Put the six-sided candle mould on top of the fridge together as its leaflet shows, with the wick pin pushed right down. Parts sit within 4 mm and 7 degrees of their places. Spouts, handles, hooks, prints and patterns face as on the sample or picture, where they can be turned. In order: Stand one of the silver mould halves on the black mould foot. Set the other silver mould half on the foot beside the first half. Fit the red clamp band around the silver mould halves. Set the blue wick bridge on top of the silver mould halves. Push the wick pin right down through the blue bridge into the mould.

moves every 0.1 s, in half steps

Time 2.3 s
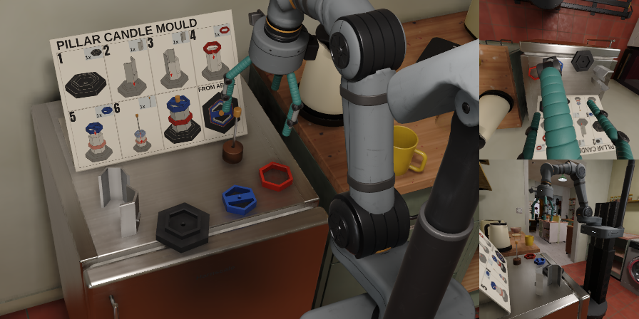C544 R526739528491599507464503407128e556656470

R500500500500500500460
R488506497501496502460
R469518490500488504460
R445530481499480507460
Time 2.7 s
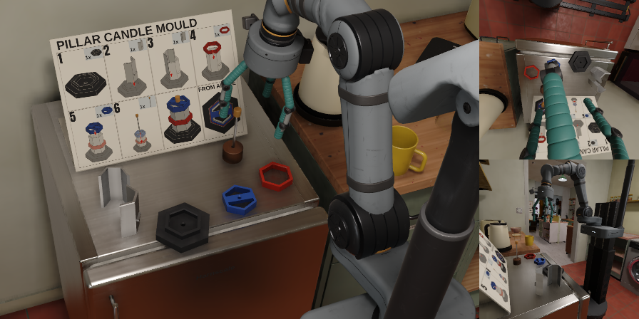C544 R522741526488599506470502405110e556656470

R425540474499474512460
R416548470499470513460
R414548469499470513460
R414548469498470514460
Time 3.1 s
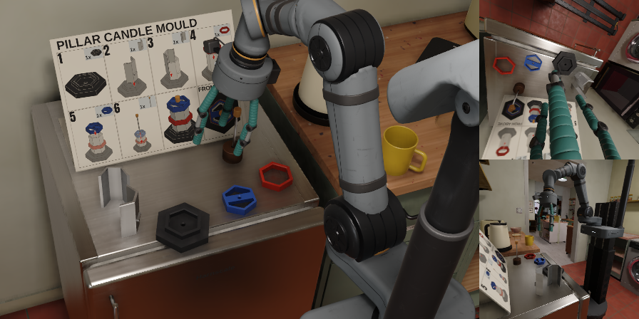C544 R504751520479598501491499400074e549658472

R414548470498470516460
R414550470500468515467
R414550470500468515500
R414550469498470516500
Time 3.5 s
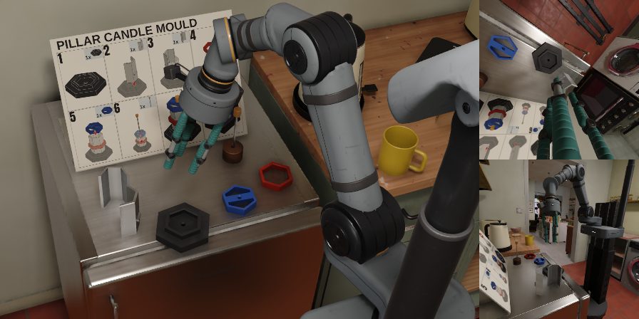C544 R485762513469595493515498401038e541663476

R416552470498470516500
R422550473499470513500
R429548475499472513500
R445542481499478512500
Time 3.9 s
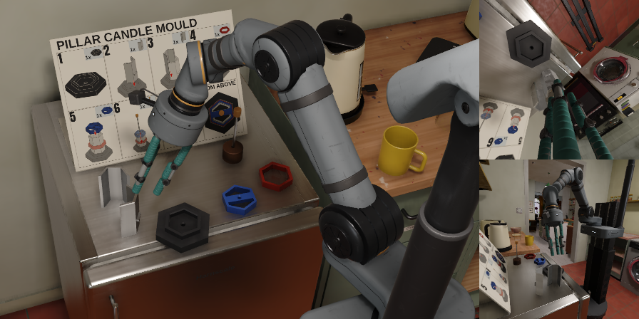C544 R469773506464592485536498407037e530671482

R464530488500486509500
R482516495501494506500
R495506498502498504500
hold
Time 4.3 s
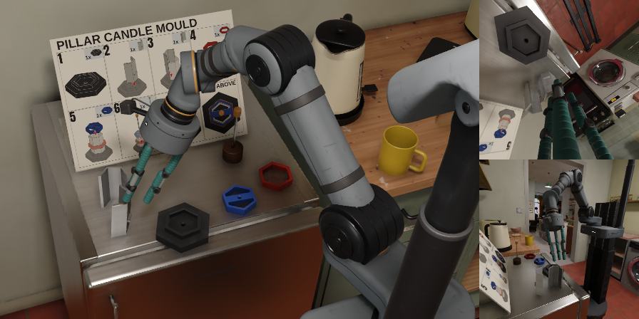C544 R466776505461591483540500408037e527674484

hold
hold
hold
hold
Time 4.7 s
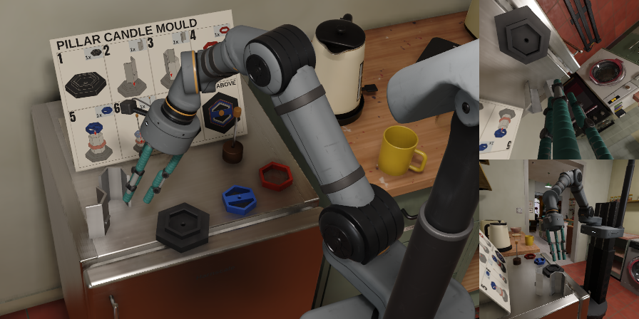C544 R466776505461591483540500408037e527674484

hold
R479492498500504500500
R456484495500506500500
R435488492499508498500
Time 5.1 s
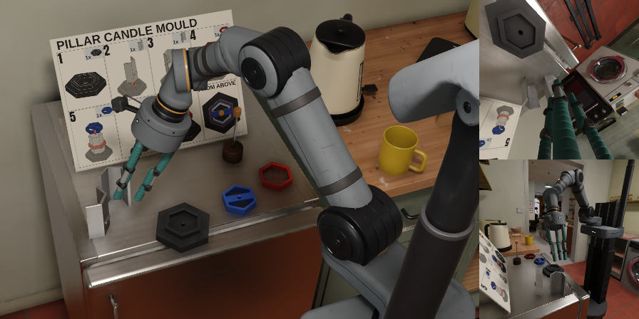C544 R460774505461591484537500407037e525675482

R428496491499510498500
R447508493500510500500
R470514496
R488510499501504502500
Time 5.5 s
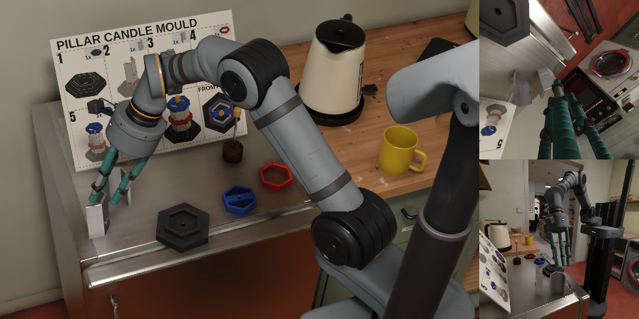C544 R450776503461591486532499405037e518679480

hold
hold
hold
R493518499
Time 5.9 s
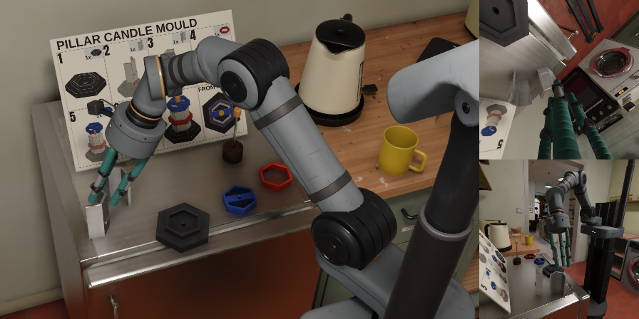C544 R450776503460591486531500405037e518679480

R485538496
R477548493
R477548493500500500463
R484534494
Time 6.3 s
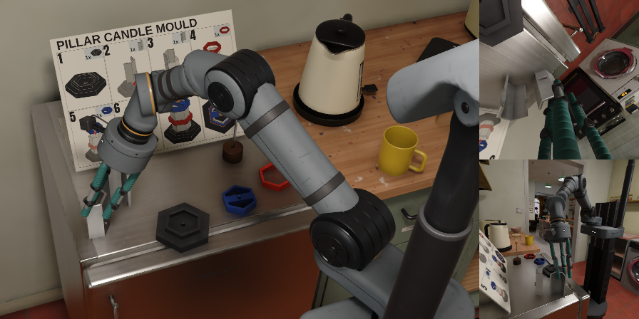C544 R446785502461591486531499405036e513685481

R492520497
R496508500
hold
hold
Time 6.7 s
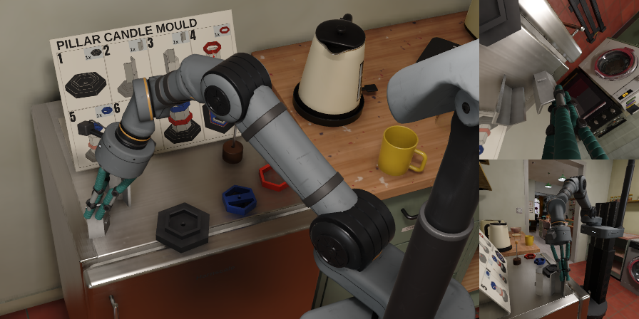C544 R445788501460591486531499405011e511687481

hold
hold
R502488499
R504476500500498500500
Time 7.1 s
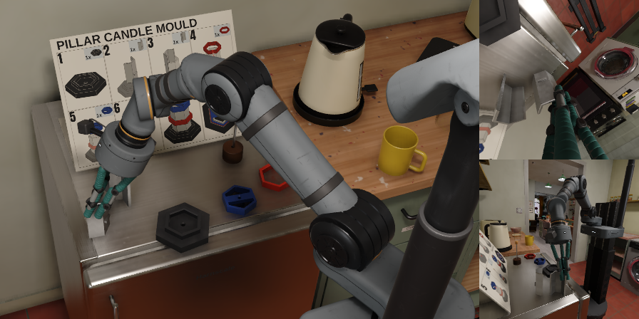C544 R445786501460591486531500405010e512686481

R522462501500496500500
R545454502500492500500
R571458501500490500500
R589468502500488500500
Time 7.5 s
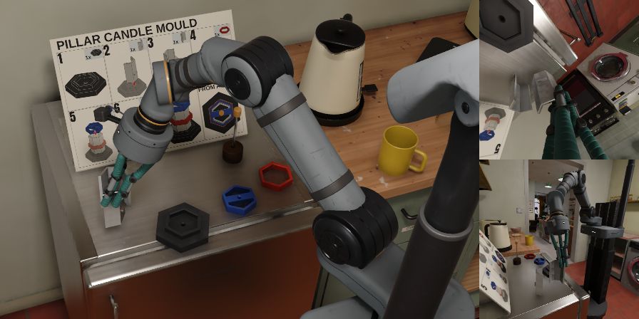C544 R454779502460591485536500407010e519678480

R596478503500488500500
R599484502497488499500
R599488502497488499500
R599494502499488498500
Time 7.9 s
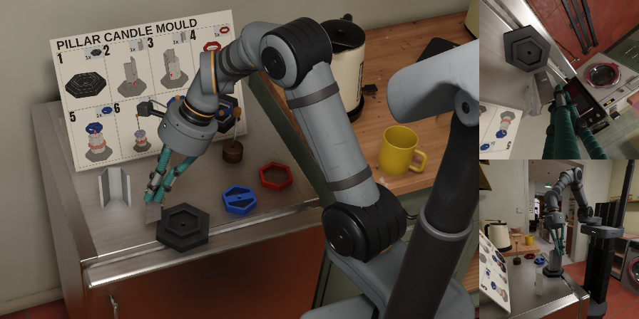C544 R477774503461590482544501410010e533670482

R592502500499488498500
R580508502499490498500
R554516502499492498500
R529518502
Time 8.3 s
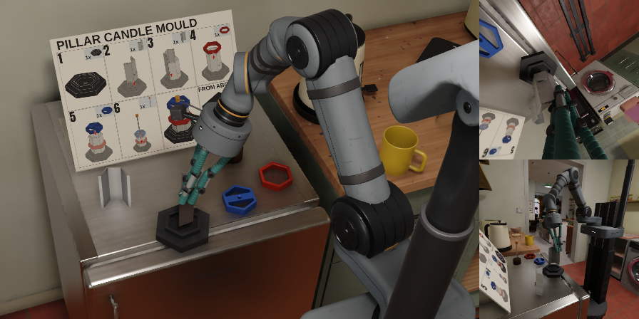C544 R491776503463590479549501413010e542667485

R513512499
hold
R500500500
hold
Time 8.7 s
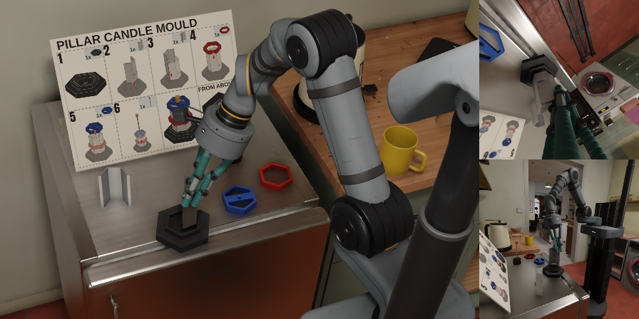C544 R493778503464591479550500413010e543667486

hold
hold
R501506502
R501512502502500499500
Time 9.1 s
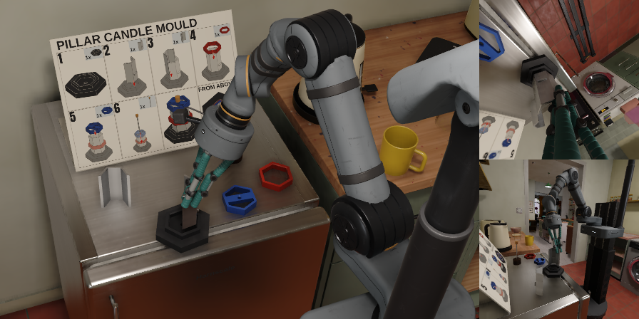C544 R493778503464591479550500413010e542668486

R501516502
R500516500
R500516500
R500514500
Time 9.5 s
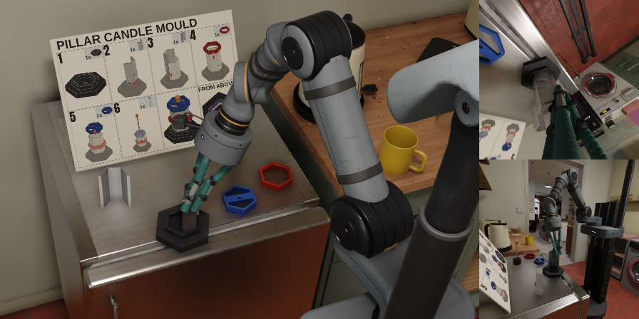C544 R493782504464591480550500413010e541669488

R500514500
R500510500
R500506500
hold
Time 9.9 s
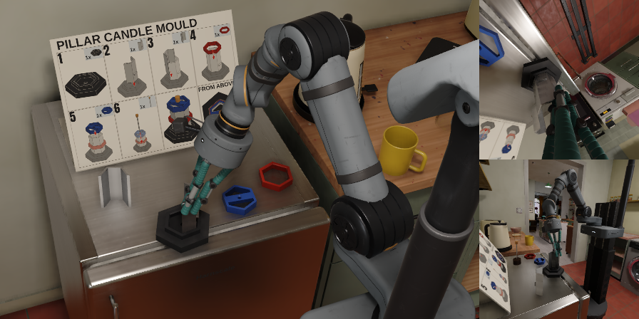C544 R493784504464591480550501413010e540670489

hold
R502502499500500500514
hold
R500502500
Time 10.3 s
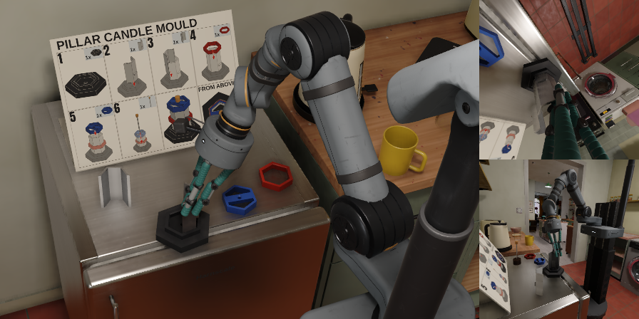C544 R493784503463591480550501413018e541670489

hold
hold
hold
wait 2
R505490502
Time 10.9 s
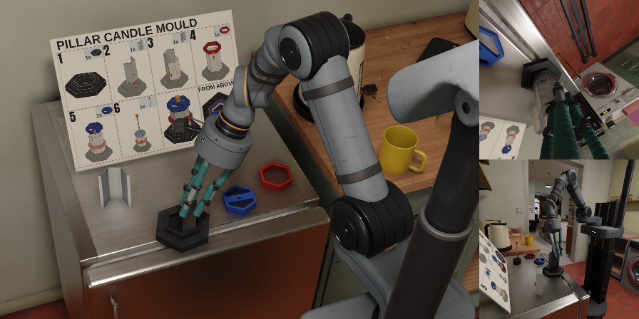C544 R493784504463591480550501413024e540671489

R509480505
R515466509
R514458511500502500513
R498458516506508499500
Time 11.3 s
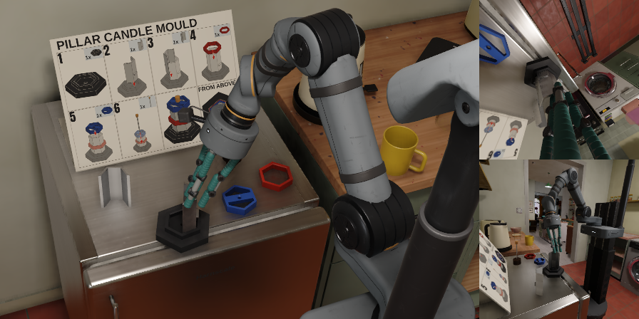C544 R495777505463591480549501413026e544667486

R478462523514516496500
R453474528517522494500
R433486532522526495500
R425496533524526494500
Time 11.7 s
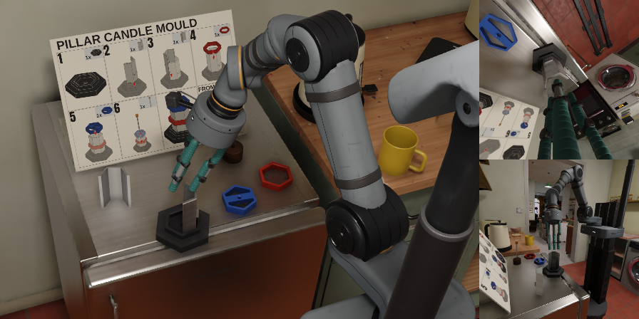C544 R488771510464593494538509408037e540664478

R423500534524528494500
R423504534524528494500
R425506533524526496500
R431512531523524496500
